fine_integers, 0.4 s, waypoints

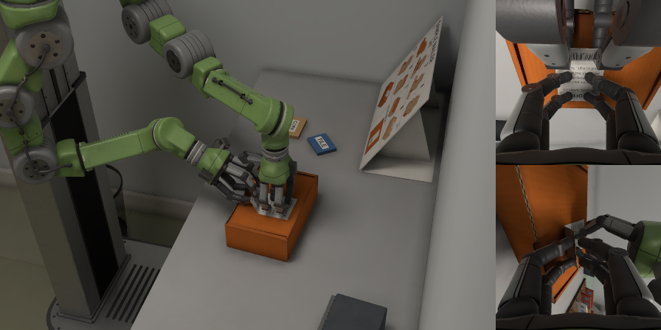R 480 -94 112, 88 -7 -46, 46 -4 89, 6, tips 18 -15 146, 18 7 145, -18 8 145, -18 -13 146. L 539 -101 92, 2 0 -100, 8 100 0, 18, tips 18 16 147, 18 -17 147, -18 -17 146, -18 17 147. Base. Camera 867 -1279 1253, -24 72 -65, 96 29 -4
47994,-9352,11175,16064,14802,8979,571,1821,-1488,14590,1842,683,14454,-1842,755,14489,-1842,-1346,14622,53950,-10126,9157,1237,31182,-41,1754,1810,1648,14679,1842,-1706,14658,-1842,-1670,14649,-1842,1661,14659,0,0,0

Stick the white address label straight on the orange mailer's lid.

47627,-9307,11293,16092,14820,8977,582,1821,-1388,14590,1842,658,14384,-1842,811,14429,-1842,-1237,14591,53704,-9933,7584,1246,31379,-7,2545,1752,1797,14757,1842,-2291,14840,-1842,-2066,14852,-1842,1868,14765,-1,8,3
